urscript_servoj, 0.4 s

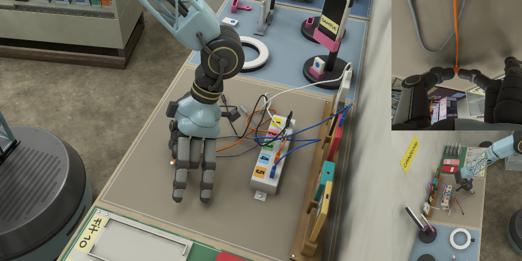R joints 5 59 8 77 -29 62 73, 794 -87 20, -24 -31 -92, 59 -80 12, 6, tips 0 -17 158, 30 111 168, 0 12 160, -30 109 169. Torso joints 521. Camera 1022 -598 721, -23 64 -73, 94 33 -1
servoj([0.0870, 1.0381, 0.1422, 1.3486, -0.5011, 1.0774, 1.2733])
rq_move(246)
set_thumb([0.000, -0.017, 0.158])
set_index([0.030, 0.111, 0.168])
set_middle([0.000, 0.012, 0.160])
set_ring([-0.030, 0.109, 0.169])
set_torso([0.521])

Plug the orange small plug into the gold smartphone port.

servoj([0.1369, 0.9038, 0.1462, 1.5033, -0.4736, 0.8329, 1.3531])
rq_move(255)
set_thumb([0.000, -0.008, 0.153])
set_index([0.030, 0.104, 0.172])
set_middle([0.000, -0.002, 0.152])
set_ring([-0.030, 0.105, 0.171])
